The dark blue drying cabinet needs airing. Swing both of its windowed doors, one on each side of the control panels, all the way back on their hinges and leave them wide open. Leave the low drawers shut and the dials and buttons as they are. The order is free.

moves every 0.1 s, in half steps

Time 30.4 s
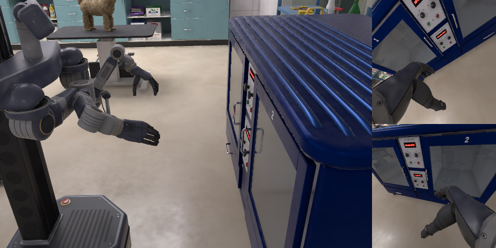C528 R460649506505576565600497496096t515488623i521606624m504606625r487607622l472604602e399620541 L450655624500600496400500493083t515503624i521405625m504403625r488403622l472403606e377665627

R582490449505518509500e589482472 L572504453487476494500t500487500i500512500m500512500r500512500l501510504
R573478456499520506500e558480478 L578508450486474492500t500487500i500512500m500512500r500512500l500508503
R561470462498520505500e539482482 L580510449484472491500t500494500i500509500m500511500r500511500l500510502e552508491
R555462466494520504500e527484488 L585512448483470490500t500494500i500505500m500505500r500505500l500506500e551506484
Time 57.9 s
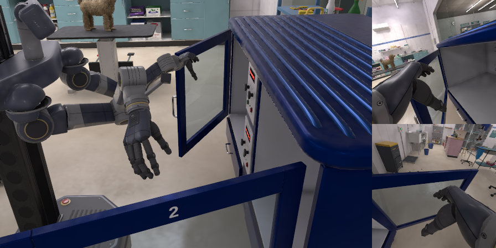C528 R483617418546587481473493404095t515491624i521599626m504602625r488602622l473598605e444624510 L512626628553573543493554416096t515509624i521398625m504397625r487398622l472399604e431652616

hold
hold
L500496520500492500500
L502494540499484502500
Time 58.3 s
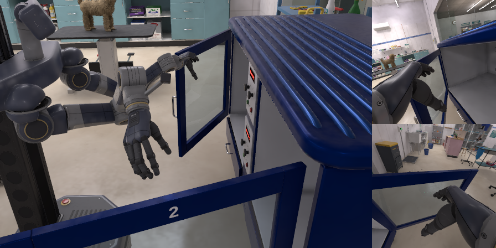C528 R483616418546587481473493404095t515491624i521599626m504602625r488602622l473598605e444624510 L512626630552573544496554416096t515509624i521398625m504397625r487398622l472399604e431652616

L494496552497482501500
L484496559497480501500
L477496571495478502500
L470496581494476504500e493482521
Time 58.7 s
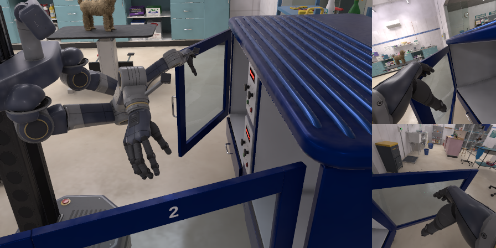C528 R483617418546587481473493404095t515491624i521599626m504602625r488602622l473598605e444624509 L510625644543576549507551414096t515509624i521398625m504397625r487398622l474400605e432649618

L462494599492474503500l498498499e489476528
L459492611489474504500l498498499e489474528
L455490620492476503500e485476528
L448492624497476501500e477480531
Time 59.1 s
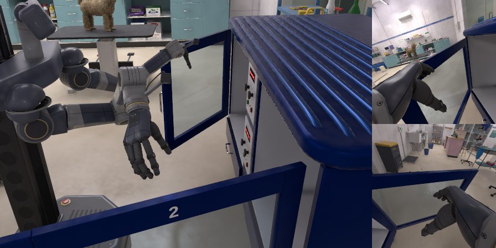C528 R483616418546587481473493404095t515491624i521599626m504602625r488602622l473598605e444624510 L501624668531580551523546414096t515509624i521398625m504397625r487398622l472399604e429644624

L440500627504478500500e465492533
L437506630514482498500l499499500e455504532
L434512632527488499500
L434516632534494502500
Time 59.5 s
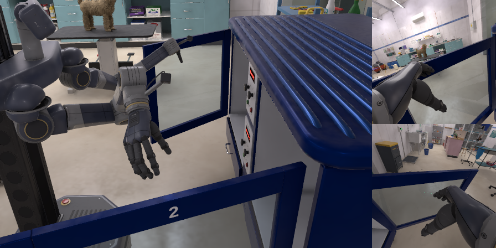C528 R483616418546587481473493404095t515491624i521599626m504602625r488602622l473598605e444624510 L487626698523574563535554423096t515509624i521398625m504397625r488398622l471399604e419644632

L437516634538500508500
L438514641537506515500l500499499e435504528
L430512659530510520500r500498499e440480535
L416506675522510523500r500497499e455454537
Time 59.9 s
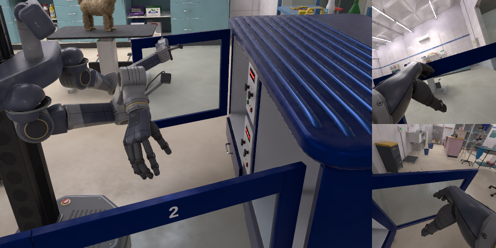C528 R483617418546587481473493404095t515491624i521599626m504602625r488602622l473598605e444624509 L473629732518558579525575439096t515509624i521398625m504397625r488401622l472401605e405645638

L402500658511510520500r500495499l500498499
L395494630502508516500
L395488611499510513500r499500500
L394486588496516509500r500501500
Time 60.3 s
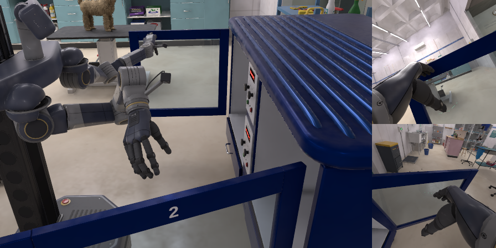C528 R483616418546587481473493404095t515491624i521599626m504602625r488602622l473598605e444624509 L451629764515558580510580441096t515509624i521398625m504398625r488396621l472399604e398632644

L396488569494520504500
L429488540496516500500
L475490511
hold
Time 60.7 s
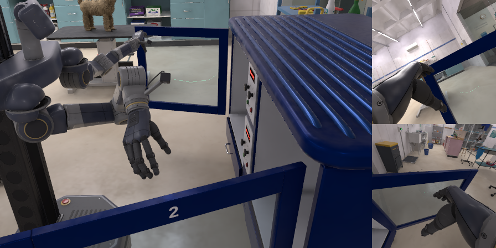C528 R483616418546587481473493404095t515491624i521599626m504602625r488602622l473598605e444624509 L436628774522561576502578437096t515509624i521398625m504398625r488397621l472399604e394624647

hold
hold
hold
L504496491500496500500
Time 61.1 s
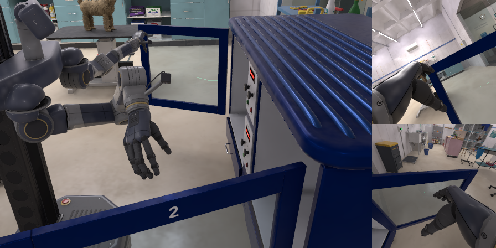C528 R483616418546587481473493404095t515491624i521599626m504602625r488602622l473598605e444624509 L436628774522561576502578437096t515509624i521398625m504398625r488397621l472399604e394624647

L516498485502492501500
L530500476503490499500
L544500470503490497500
L556500459505490498500
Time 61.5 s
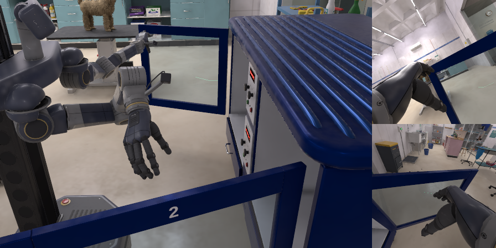C528 R483616418546587481473493404095t515491624i521599626m504602625r488602622l473598605e444624509 L443628770517560578507579439096t515509624i521398625m504398625r488397621l472399604e397628646

L562500451505492498500
L564502441504494495500e514530489
L562502436505494494500
L550500443503496493500
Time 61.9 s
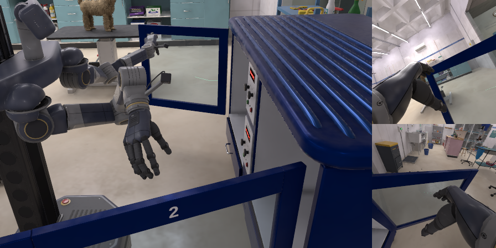C528 R483616418546587481473493404095t515491624i521599626m504602625r488602622l473598605e444624509 L457629757515556582513581442096t515509624i521398625m504398625r488397621l472399604e400635643

L534498458501498494500
L515498476
hold
L498498499
